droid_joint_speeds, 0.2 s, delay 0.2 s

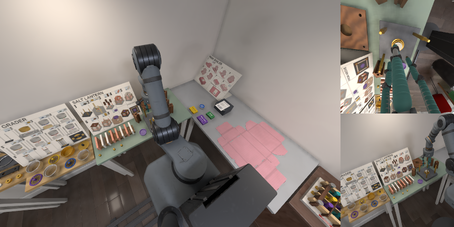R joints -10 21 30 121 -9 33 20, 530 -32 142, 1 0 -100, -62 -78 0, 56. Torso joints 875. Base. Camera 2 130 840, 50 -31 -81, -52 -85 0

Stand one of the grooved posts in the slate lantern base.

[-0.18, -0.23, 0.26, -0.64, -0.13, 0.44, 0.17, 0.56, 0.000, 0.000, 0.000, 0.00]
